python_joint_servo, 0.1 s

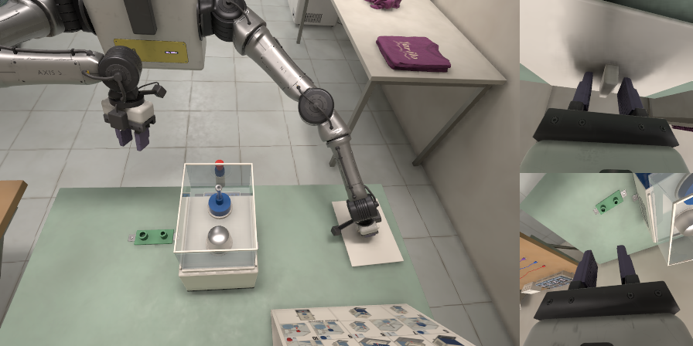R joints 101 15 -93 114 86 -93 117, 434 8 366, 25 -8 -97, 33 94 0, 34. L joints 65 47 -112 28 85 -52 90, 526 708 35, -3 47 -88, -100 -6 1, 42. Torso joints 323. Base. Camera 894 244 877, -58 10 -81, 6 99 8
right.servo_j([1.763, 0.270, -1.618, 1.982, 1.505, -1.618, 2.041])
right.gripper.move(0.034)
left.servo_j([1.140, 0.817, -1.963, 0.497, 1.489, -0.903, 1.576])
left.gripper.move(0.042)
torso.move(0.323)
base.move(0.000, 0.000, 0.000)

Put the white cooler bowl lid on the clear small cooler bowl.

right.servo_j([1.766, 0.300, -1.615, 1.977, 1.514, -1.625, 2.015])
left.servo_j([1.140, 0.817, -1.963, 0.496, 1.489, -0.904, 1.575])
